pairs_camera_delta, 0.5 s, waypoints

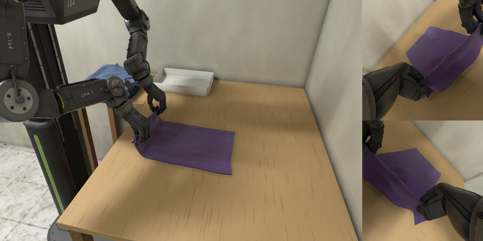R -145 58 915, -12 82 56, 98 20 -8, 1, tips 15 37 102, 19 51 106, 3 50 105, -11 46 103, -23 47 92. L -105 -36 1062, -11 82 56, -95 -26 19, 2, tips 14 -36 102, 18 -51 105, 4 -50 104, -11 -46 102, -23 -48 92. Base. Camera 612, 0 -84 -54

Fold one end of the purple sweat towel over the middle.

R: position x=+45 y=-7 z=-16 rotation rx=+0.5 ry=-2.9 rz=+4.2 grip=-1 thumb thumb_x=+0 thumb_y=+15 thumb_z=-7 index index_x=-1 index_y=-12 index_z=-5 middle middle_x=+0 middle_y=-5 middle_z=-2 ring ring_x=+0 ring_y=+0 ring_z=+0 little little_x=+0 little_y=-1 little_z=+0 | L: position x=+45 y=-7 z=-16 rotation rx=+1.6 ry=-2.5 rz=+4.4 grip=-2 thumb thumb_x=+1 thumb_y=-14 thumb_z=-6 index index_x=-1 index_y=+12 index_z=-4 middle middle_x=+0 middle_y=+4 middle_z=-2 ring ring_x=+0 ring_y=-1 ring_z=+0 little little_x=+0 little_y=+0 little_z=+0 | base forward=+0 left=+0 turn_left=-0.1
